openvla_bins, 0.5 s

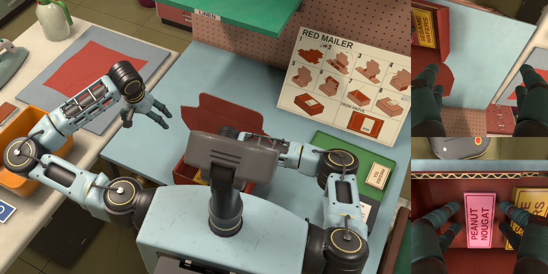R 64 147 1355, 3 61 79, -89 -35 30, 54, tips 19 -35 131, 19 35 131, -19 39 131, -19 -37 131. L -177 -62 1267, 10 39 92, -96 -20 19, 112, tips 19 66 131, 19 -67 131, -19 -66 131, -19 66 131. Base. Camera 2011, -3 -61 -79

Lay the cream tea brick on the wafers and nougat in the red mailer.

173 103 75 128 128 128 125 128 128 128 128 128 128 128 126 129 128 129 128 128 128 128 128 128 128 255 128 128 128 128 128 128 128 128 128 128 128 128 128 128 128
